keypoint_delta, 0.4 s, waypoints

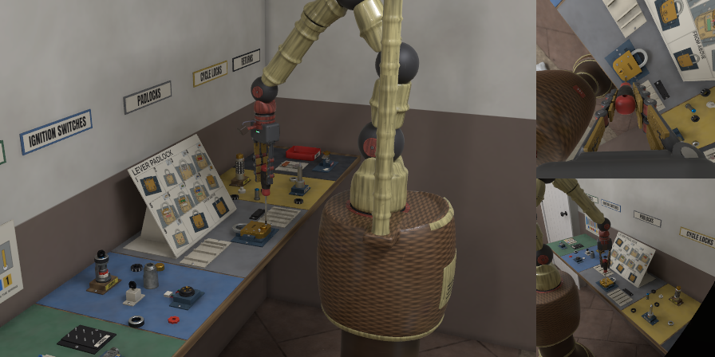R -11 693 1963, 1 100 0, -58 1 82, 31. Base. Camera 892, 0 34 94, 100 0 0

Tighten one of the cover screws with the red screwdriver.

R500498499493499506507499494
